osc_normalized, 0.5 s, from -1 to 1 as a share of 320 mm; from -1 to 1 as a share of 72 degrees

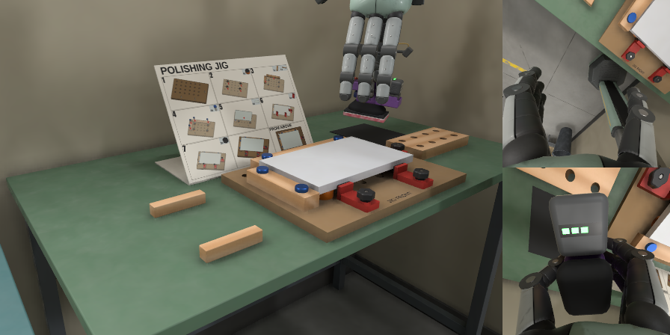R 457 -362 166, 0 -1 -100, 7 100 -1, 46, tips 0 -34 145, 23 29 147, 0 29 147, -23 29 146. L 380 331 305, 0 0 -100, -1 -100 0, 126, tips 0 76 145, 23 -74 146, 0 -74 147, -23 -74 147. Base. Camera 305 958 405, 36 -86 -36, -92 -39 0

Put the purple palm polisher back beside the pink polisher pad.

[-0.020, -0.182, -0.107, 0.000, -0.002, -0.273, 0.51, 0.000, 0.000, 0.000, 0.000, 0.000, 0.000, 0.000, 0.000, 0.000, 0.000, 0.000, 0.000, -0.002, 0.000, 0.001, 0.001, 0.000, 0.003, -1.00, 0.000, 0.000, 0.000, 0.000, 0.000, 0.000, 0.000, 0.000, 0.000, 0.000, 0.000, 0.000, 0.000, 0.000, 0.000]
